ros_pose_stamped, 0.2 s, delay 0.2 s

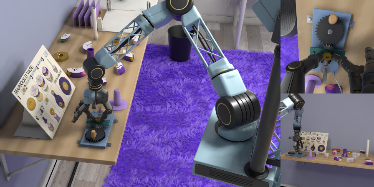R 694 -5 79, 0 0 -100, 96 29 0, 21, tips 0 -23 175, 30 109 169, 0 21 178, -30 108 169. Base. Camera -39 1374 1388, 28 -75 -60, -94 -35 0
pose: {position: {x: 0.6939, y: -0.0048, z: 0.0787}, orientation: {x: -0.595, y: -0.804, z: 0.002, w: 0.001}}
gripper: {position: 0.0211}
thumb: {thumb_x: 0.0000, thumb_y: -0.0235, thumb_z: 0.1754}
index: {index_x: 0.0303, index_y: 0.1092, index_z: 0.1691}
middle: {middle_x: 0.0000, middle_y: 0.0209, middle_z: 0.1777}
ring: {ring_x: -0.0303, ring_y: 0.1081, ring_z: 0.1690}
base: {forward: 0.0000, left: 0.0000, turn_left: 0.000}

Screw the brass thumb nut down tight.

pose: {position: {x: 0.6939, y: -0.0048, z: 0.0787}, orientation: {x: -0.835, y: -0.551, z: 0.001, w: 0.002}}
gripper: {position: 0.0064}
thumb: {thumb_x: 0.0000, thumb_y: -0.0123, thumb_z: 0.1724}
index: {index_x: 0.0303, index_y: 0.0994, index_z: 0.1747}
middle: {middle_x: 0.0000, middle_y: 0.0039, middle_z: 0.1718}
ring: {ring_x: -0.0303, ring_y: 0.0980, ring_z: 0.1754}
base: {forward: 0.0001, left: 0.0000, turn_left: 0.000}
